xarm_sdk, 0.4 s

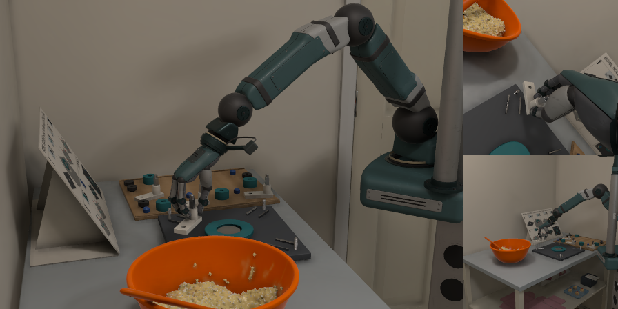R 387 561 113, 0 0 -100, 52 85 0, 15, tips 15 32 124, 23 62 125, 6 62 125. Base. Camera -313 1590 606, 48 -83 -28, -86 -50 0
arm.set_servo_cartesian([387.0, 561.3, 112.9, -179.9, 0.1, 148.6])
arm.set_gripper_position(136)
arm.move_thumb(15.3, 31.8, 123.9)
arm.move_index(23.5, 62.5, 125.0)
arm.move_middle(6.1, 61.9, 124.9)
base.move(0.0, 0.0, 0.0)

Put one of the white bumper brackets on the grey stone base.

arm.set_servo_cartesian([375.8, 572.1, 83.4, -179.9, 0.1, 149.6])
arm.set_gripper_position(4)
arm.move_thumb(15.5, 38.3, 122.1)
arm.move_index(22.9, 59.2, 124.0)
arm.move_middle(6.1, 59.5, 123.9)
base.move(0.2, 0.0, 0.0)
